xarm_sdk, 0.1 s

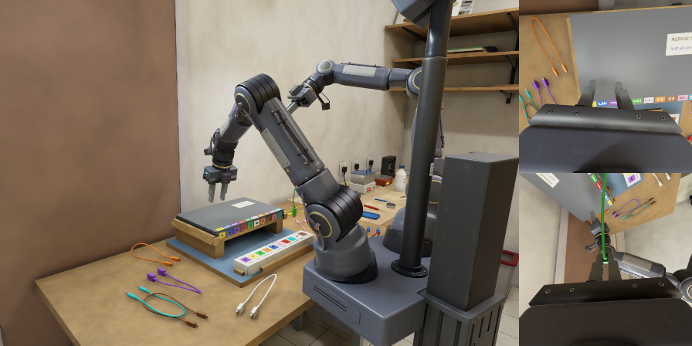R 448 81 498, 18 70 -69, -97 24 -1, 9. L 554 283 207, 26 3 -97, 10 -100 0, 36. Base. Camera -485 773 543, 82 -53 -21, -54 -84 2
right.set_servo_cartesian([448.4, 81.4, 497.7, -178.9, 46.2, -103.1])
right.set_gripper_position(67)
left.set_servo_cartesian([553.6, 282.8, 206.8, -179.9, -15.1, 5.4])
left.set_gripper_position(278)
base.move(0.0, 0.0, 0.0)

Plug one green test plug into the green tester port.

right.set_servo_cartesian([503.1, 106.4, 507.7, -177.0, 51.2, -108.4])
right.set_gripper_position(0)
left.set_servo_cartesian([553.8, 283.0, 206.7, -179.9, -15.0, 5.4])
base.move(0.1, 0.0, 0.0)
